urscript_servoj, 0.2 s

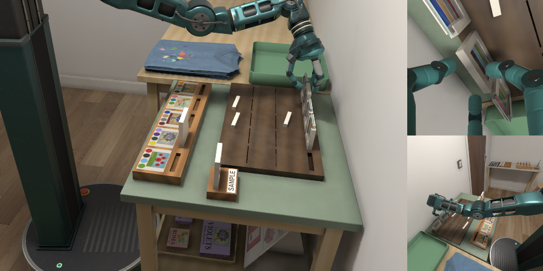R joints -4 63 44 -42 -82 -106, 734 -35 110, 22 -4 -97, -34 94 -11, 46, tips 0 -34 152, 20 12 152, -31 18 151. Torso joints 577. Base. Camera 376 -1119 649, 4 83 -56, 100 -2 3
servoj([-0.0696, 1.0960, 0.7642, -0.7244, -1.4372, -1.8446])
rq_move(175)
set_thumb([0.000, -0.034, 0.152])
set_index([0.020, 0.012, 0.152])
set_middle([-0.031, 0.018, 0.151])
set_torso([0.577])
set_base([0.000, 0.000, 0.0000])

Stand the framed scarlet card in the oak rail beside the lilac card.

servoj([-0.0682, 1.1309, 0.6573, -0.7331, -1.3821, -1.7971])
rq_move(176)
set_thumb([0.000, -0.035, 0.152])
set_index([0.021, 0.012, 0.152])
set_middle([-0.030, 0.018, 0.152])
set_base([0.000, 0.000, 0.0004])
